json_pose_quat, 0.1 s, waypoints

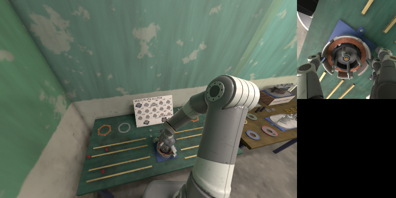R 424 35 54, 0 2 -100, 73 69 1, 138, tips 0 -82 176, 30 94 176, 0 79 179, -30 94 176. Base. Camera 26 159 865, 78 2 -63, 3 -100 0
{"arm": {"position": [0.424, 0.035, 0.054], "rotation": [0.004, -0.396, -0.918, -0.009], "gripper": 0.138, "thumb": [0.000, -0.082, 0.176], "index": [0.030, 0.094, 0.176], "middle": [0.000, 0.079, 0.179], "ring": [-0.030, 0.094, 0.176]}, "base": [0.000, 0.000, 0.000]}

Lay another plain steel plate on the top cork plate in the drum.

{"arm": {"rotation": [0.001, -0.402, -0.916, -0.005], "gripper": 0.143, "thumb": [0.000, -0.085, 0.176], "index": [0.030, 0.114, 0.165], "middle": [0.000, 0.082, 0.179], "ring": [-0.030, 0.114, 0.165]}}
